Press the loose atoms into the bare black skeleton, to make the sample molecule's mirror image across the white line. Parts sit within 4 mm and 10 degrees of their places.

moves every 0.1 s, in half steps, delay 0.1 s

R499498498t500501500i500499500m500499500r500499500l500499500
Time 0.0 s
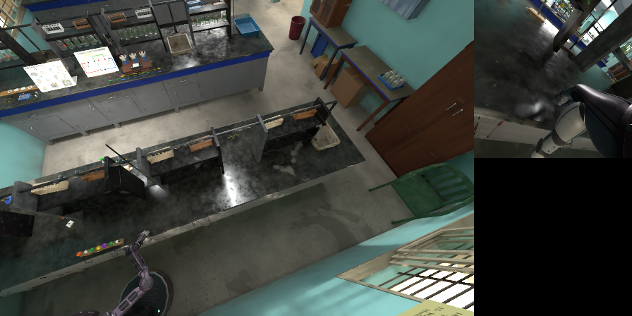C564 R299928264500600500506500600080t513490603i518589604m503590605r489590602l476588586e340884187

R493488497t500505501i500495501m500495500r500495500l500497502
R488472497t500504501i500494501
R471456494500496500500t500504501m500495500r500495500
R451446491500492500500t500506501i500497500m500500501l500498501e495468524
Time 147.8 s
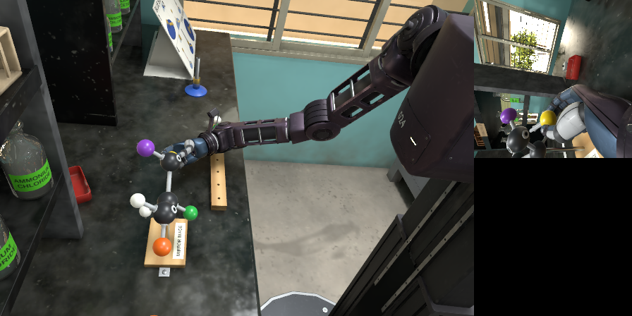C542 R484647407479462410409542503021t513522604i519557605m505556605r491536547l482535543e574627432

R501492488t502518495
R501492486m500492497
R503492487i499490497
R503492487
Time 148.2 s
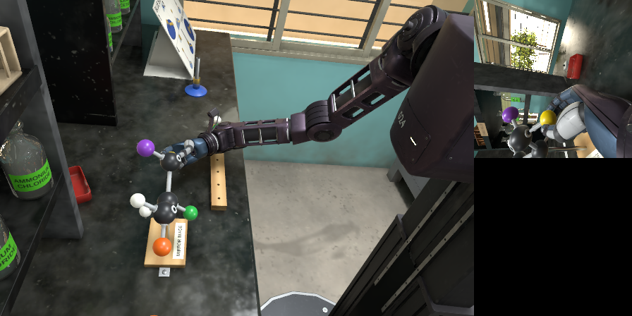C542 R484646405479462410409542503021t513523604i520557606m505556605r491536547l482535543e575628432

R501492488
R501494488
R501494488
R500492487500500500500
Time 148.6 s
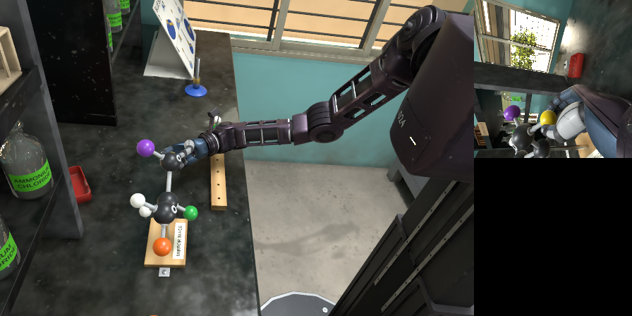C542 R484645404479462410410543504021t513523604i520557605m505556605r491536547l482535543e576628432

R500492487
hold
hold
hold
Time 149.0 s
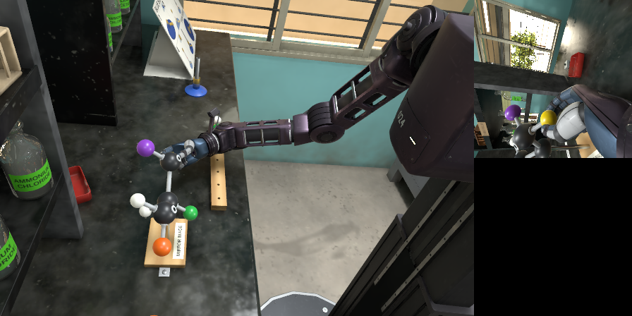C542 R484645403479462410410543504021t512523604i520557605m505556605r491536547l482535543e577628432

R504492488t504526490i498486496m500488496
R507490485t505530486i498484494m500485494
R506488482t505530486i498483494
R506486479
R506484477t504528488i497481494
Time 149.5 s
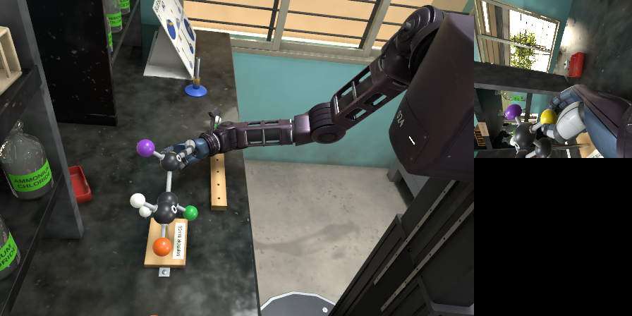C542 R485644403478462410410543504020t513525604i520558605m505557605r491536547l482535543e579629432

R505484474
R504486475
R503486477
hold
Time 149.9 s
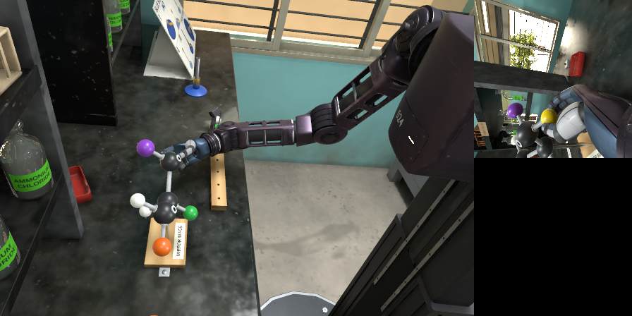C542 R485643402477463410410543505020t513525604i520558605m506557605r491536547l482535543e580629432

Rt503528487i497482494m499483493
hold
hold
R504492485
